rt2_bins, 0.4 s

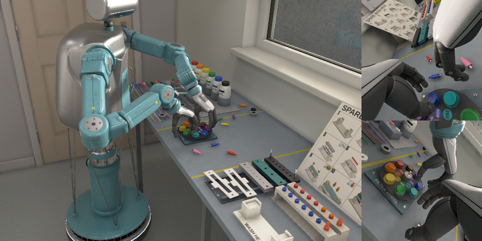R 410 -268 73, 0 -1 -100, 87 50 -1, 54, tips 15 12 125, 24 81 126, 6 82 125. L 498 -189 67, 0 0 -100, -84 54 0, 33, tips 15 -23 125, 24 -71 126, 7 -71 125. Base. Camera 388 -1457 725, 1 89 -45, 100 0 1

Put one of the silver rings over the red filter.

0 128 128 128 128 128 128 110 128 128 128 128 128 128 128 128 128 124 131 135 128 128 128 192 128 123 128 128 132 128 128 131 128 128 128 128
